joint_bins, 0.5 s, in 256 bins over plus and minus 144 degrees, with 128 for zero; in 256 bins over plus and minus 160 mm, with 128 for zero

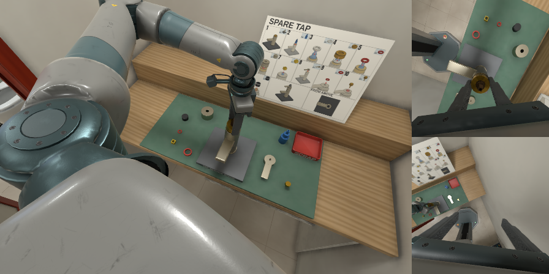R joints 164 18 -129 76 -33 109 -128, 463 -182 776, 4 -13 -99, -22 -97 12, 128. L joints 85 56 -98 127 -100 82 33, 472 270 181, 0 0 -100, 63 77 0, 50. Torso joints 855. Base. Head 44 56. Camera 105 51 718, 40 39 -83, 70 -72 0

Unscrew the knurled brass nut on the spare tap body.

128 128 128 128 128 128 128 255 126 128 131 128 128 130 181 81 128 128 128 128 128 128
